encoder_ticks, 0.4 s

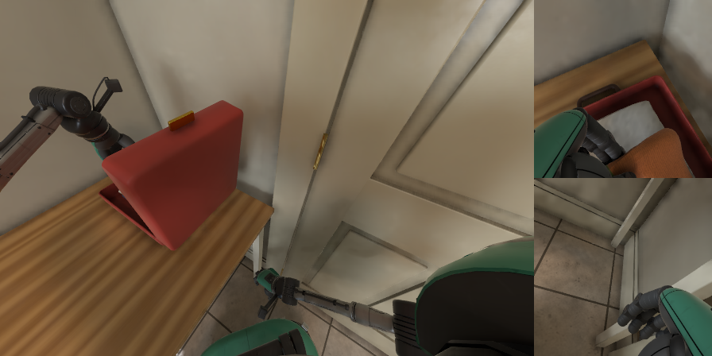R joints 10 24 -56 67 -4 -19 44, 312 -102 431, -12 4 -99, 92 39 -9, 59, tips 15 10 124, 21 84 126, 4 84 125, -13 85 121, -27 86 109. L joints 69 33 -45 75 55 -90 78, 636 182 915, -13 -56 -82, -66 -57 49, 0, tips 15 -40 123, 17 -55 125, 4 -54 125, -12 -49 122, -27 -50 109. Torso joints 227. Base. Head -17 38. Camera 145 -25 1279, 66 -23 -72, -29 -96 4
2160,2326,1413,2812,2007,1827,2544,59,15,10,124,21,84,126,4,84,125,-13,85,121,-27,86,109,2830,2419,1540,2899,2671,1028,2936,0,15,-40,123,17,-55,125,4,-54,125,-12,-49,122,-27,-50,109,227,0,0,2048,1852,2478

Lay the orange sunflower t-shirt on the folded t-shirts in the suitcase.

2160,2326,1412,2812,2007,1827,2544,60,15,9,124,21,84,126,4,84,125,-13,85,121,-27,87,109,2830,2408,1540,2856,2668,1050,2918,0,19,-72,107,20,-36,116,5,-45,121,-13,-49,122,-27,-50,109,228,0,0,2048,1853,2479
